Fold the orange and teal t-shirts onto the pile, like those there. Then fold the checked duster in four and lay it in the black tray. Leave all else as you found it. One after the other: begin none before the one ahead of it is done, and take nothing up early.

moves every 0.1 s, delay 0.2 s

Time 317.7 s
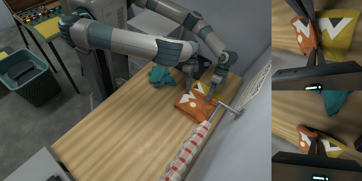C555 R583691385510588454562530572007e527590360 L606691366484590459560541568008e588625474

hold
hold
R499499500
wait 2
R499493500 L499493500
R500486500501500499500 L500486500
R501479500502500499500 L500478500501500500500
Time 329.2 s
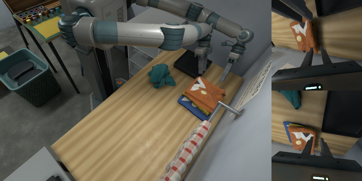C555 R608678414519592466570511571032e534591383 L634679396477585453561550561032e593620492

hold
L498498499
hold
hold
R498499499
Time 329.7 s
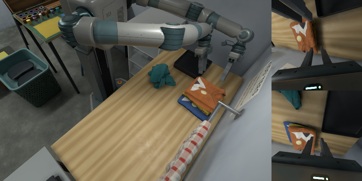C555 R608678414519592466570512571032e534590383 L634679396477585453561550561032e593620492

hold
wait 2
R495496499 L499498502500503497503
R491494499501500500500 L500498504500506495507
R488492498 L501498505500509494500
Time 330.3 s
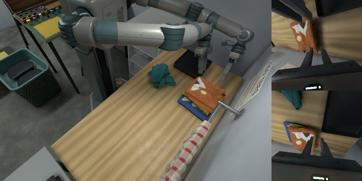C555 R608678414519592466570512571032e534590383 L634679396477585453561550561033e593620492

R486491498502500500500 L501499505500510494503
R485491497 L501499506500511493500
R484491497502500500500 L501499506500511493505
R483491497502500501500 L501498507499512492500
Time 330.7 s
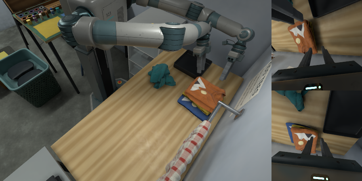C555 R604676413519592467570510571032e533588379 L635678397478587455571546554042e593619492

R481490497502500501500 L501498507499513492505
R479489497502500501500 L501498507499514491500
R477489496502500501500 L501499507500515490506
R475488496503500501500 L500499506500516489500
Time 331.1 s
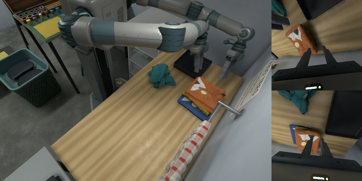C555 R599673412519593469570509571032e531584374 L636678400480588458582539542052e594619494

R474488495503501501500 L499499505499517489508
R472487495503501501500 L497499504499518490500
R470488495504501501500 L496500503499520491508
R468487495504500501500 L495503503500521492500e499496494
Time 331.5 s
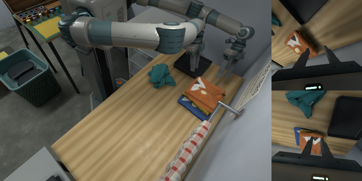C555 R591669411518594472570507571032e528580367 L636678402483590460593528525066e594619495

R466487494505500501500 L495505503500521492508
R465486494504500501500 L494507503500521492500
R464487494504500501500 L495509503499522492507
R463487494504500501500 L495511503499522492500
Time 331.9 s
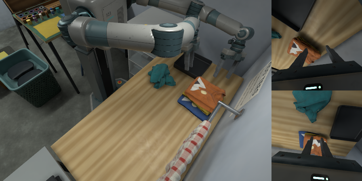C555 R580665409518596477570504571032e524576358 L635680403483592464598519501082e594618495

R463488494505500501500 L495512503499521492504
R463489493505501501500 L495513503500520492500
R463491492504501502500e483492476 L495513502500520493503
R464492492503500502500 L497513501500518494500
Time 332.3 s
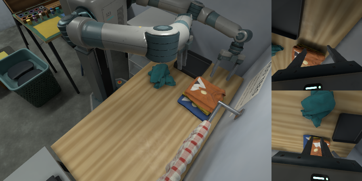C555 R568661408517597482570501572032e518573349 L634684404482593467596509475093e594619494

R465493492503500502500 L497513500500516494500
R465494492503500502500 L496513499500514495500
R466494491502500502500 L495513497500512496503
R467495490502500503500 L494513495500511497500
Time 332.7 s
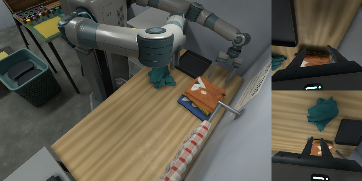C555 R556658405516598486570499571032e512570341 L633689404483594471589502455096e593621493

R468496490 L493514494500510497500
R470497491502500503500 L493514495500509497500
R471497491 L493514495500509497500
R472497491502500502500 L493513495500508498500
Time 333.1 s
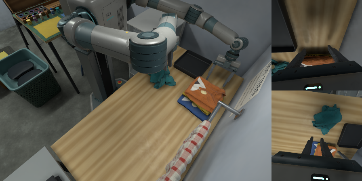C555 R545657402514598488570499571032e507569334 L631694403482595473582499443099e592623490

R474497492501500502500 L493512494500507498500
R482498494 L495508496500505498500
hold
hold
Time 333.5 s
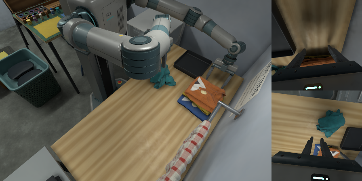C555 R535656399511599490570499571032e502568329 L629699401482595475576497435099e591625487

L499499501500500500500
hold
R498499500
hold
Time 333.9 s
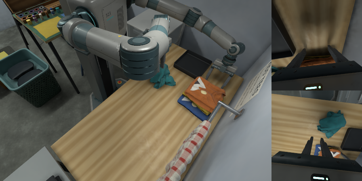C555 R534656399511599490570499571032e501568328 L629700401483595475575496434099e591626487

L497499499
L495499496
L492499494
L490499492500501500500
L489499490
L487499488
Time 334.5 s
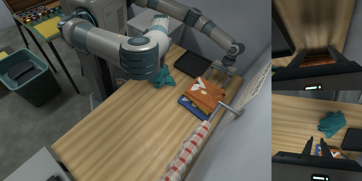C555 R534656399511599490570499571032e501568328 L628700400482595475575497434099e591626486

L486499488500501500500e498499490
L486499488
L486499488
L487499488
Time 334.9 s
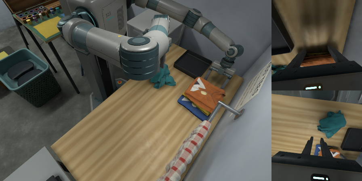C555 R534656399511599490570499571032e501568328 L624700396482595475575497434099e590627484

L488499490
L490499492
L492499494499499500500
hold
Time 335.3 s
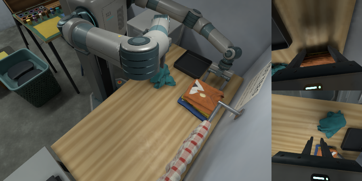C555 R534656399511599490570499571032e501568328 L620700392482595475574497433099e590627482

hold
hold
hold
hold
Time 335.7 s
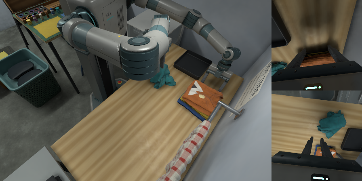C555 R534656399511599490570499571032e501568328 L619700390482595474575496434099e589627482

L499498501
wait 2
L495498499
L491499497
L487499494
L485498493
L485498493
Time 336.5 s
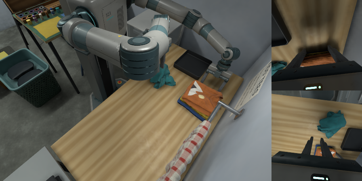C555 R534656399511599490570499571032e501568328 L617700390482595474575496434099e590627483

L487498494
L491499496
hold
hold
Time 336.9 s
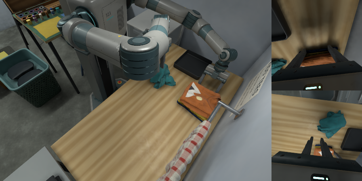C555 R534656399511599490570499571032e501568328 L613700388482595474575496434099e589628483

hold
L503493506
L507488512
L510483516500498499500
L507481517500495499493
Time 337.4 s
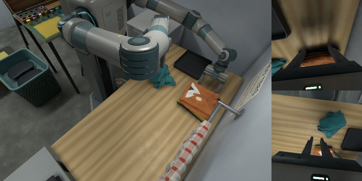C555 R534656399511599490570499571032e501568328 L612700388482595474575496434099e589628483

L503477516500492499500e507488519
L500473516501489500486
L496467518501487500500
L493463520502485500485
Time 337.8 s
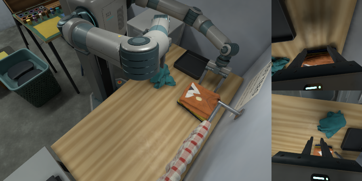C555 R534656399511599490570499571032e501568328 L615694393484595474578495437092e591625489

L489460522502483500500
L486459523502482500491
L482461523502481500500
L479464523502480501493
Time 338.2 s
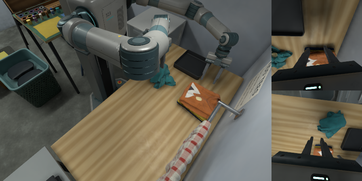C555 R534656399511599490570499571032e501568328 L614682400490596473588496452063e594619499

L477466522502479502500e503482522
L475468523502479503494
L474470523502479503500
R499499500 L473472524502480503495
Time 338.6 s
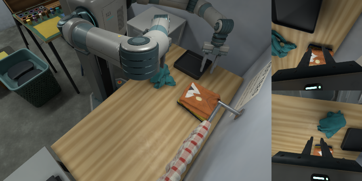C555 R534656399511599490570499571032e501568328 L608669408496596473597497474047e595614509

L474475523502481503500
L474477522502482503500
L475481521502483503500
L475483519502484503496
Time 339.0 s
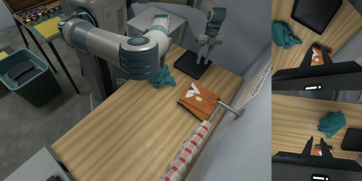C555 R534656399511599490570499571032e500568328 L599660416500597475600500499036e596609517

L477486518501486502500
L478487516501487502500
L478490515501489502500
L480491513501490502500
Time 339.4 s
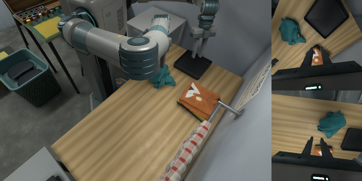C555 R534656399511599490570499571032e500569328 L591654423502597477598502519032e595606522

L486494509501493502500
hold
L497499501
hold
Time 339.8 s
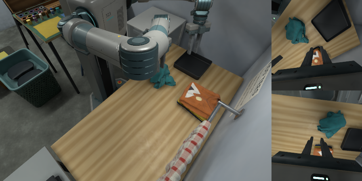C555 R534656399511599490570499571032e501569328 L585651428504597478595504531032e595604524

hold
hold
hold
L498499499
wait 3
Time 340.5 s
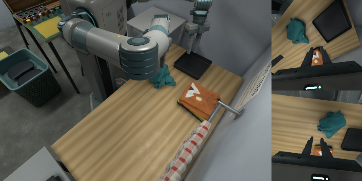C555 R534656399511599490570499571032e501569328 L584651428503598478595504532032e595604524

hold
B497494497
B492484492
B486472487
B481461483
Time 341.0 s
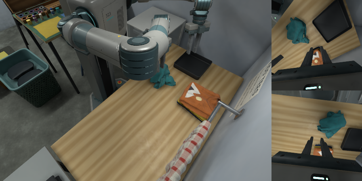C555 R534656398510599490570500571032e500569327 L584651428503598478595505531032e594604523

B477452478
L497498499 B473446475
B471443473
B470442473
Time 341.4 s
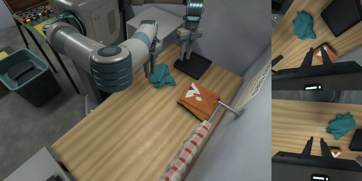C555 R516656385510599490574500568032e478568315 L567651411502598478596504527032e583604506

B471443473
B473446474
B476452477
B480461481
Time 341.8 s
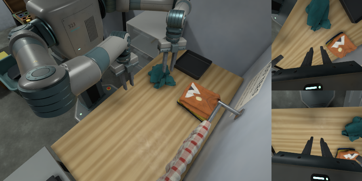C555 R486656365509599489579499562032e444568299 L540651388500598478598504519032e563604482

B485471486
B491482491
B497492497
L502500502500500500500
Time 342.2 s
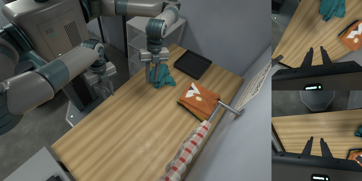C555 R463656352509599489582499557032e418569289 L518650371499598478599504513032e547604464

hold
hold
hold
hold
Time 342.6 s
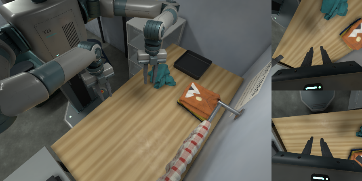C555 R462656351509599488582500557032e415569288 L517651370499598478599504513032e546604462

hold
hold
R501500501500500500503 L501499501
R507501504502498498500 L508496508500497500500
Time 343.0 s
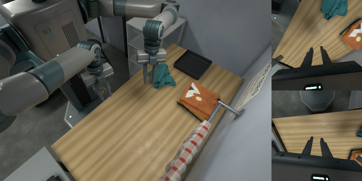C555 R462656351509599488582499557032e415568288 L516650370499598478599504513032e546604462

R514503509504496497500 L517493515500494500500
R521504512505495495500 L525490522500492500500
R525506515506494495505 L529490525501491500500
R529508517507493494500 L532489528501490499500
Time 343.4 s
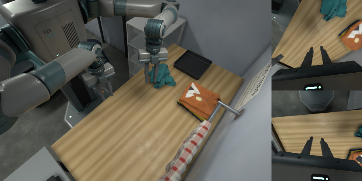C555 R464657352510599491581497558035e416570288 L519650372500598478599504516032e546604465

R532510520507492493500 L535490530501488499500
R536511523508491492500 L538490532501487499500
R538513526509491492505e514525506 L541490534501486500500
R541515529510490491500e514528506 L543492536501485500500
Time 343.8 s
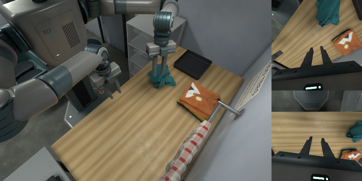C555 R474660358517599499576488564040e418576288 L530646381502598479596503527032e545602476

R543517532511490490500 L543494537502485500500
R543518535512493489500 L542497537502487501500
R543520537513497489503 L541498536501490502500
R542521537513499489500 L538499534500492504500
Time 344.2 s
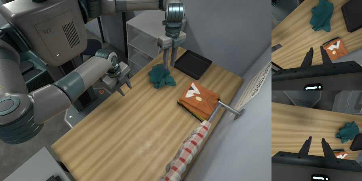C555 R489665367526596512566473570045e424585291 L546644393505598481590503544032e543600488

R541522536512500490500 L536500532500493504500
R538521535511500490500 L532501528500493504500
R535521532511500491500 L529502525501494503500e496497512
R531519530510500491500e510535515 L524502522500495503500
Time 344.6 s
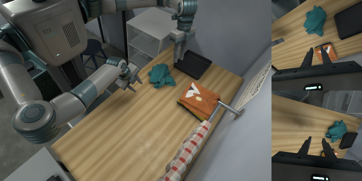C555 R504672380536589527560456567048e429599294 L560644405503598482584507553032e540600498

R528518527509500492503e509534516 L521502520500496502500
R525516525508500493500e508531516 L518502517500496502500
R522515523507500494500e507528515 L516503515501496502500
R514509515e505519511 L510502509
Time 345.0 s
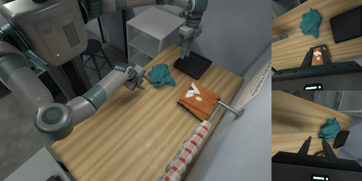C555 R516679390545582537555443561048e433612300 L570645413500598482580511559032e539599502

R506504507e503509506
hold
L498498500
R498499500500500499500
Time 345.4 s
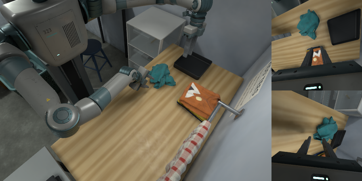C555 R522684396548577542552436557051e435619304 L574646417498599483578512561032e539599503

hold
hold
hold
R500497501501503502497
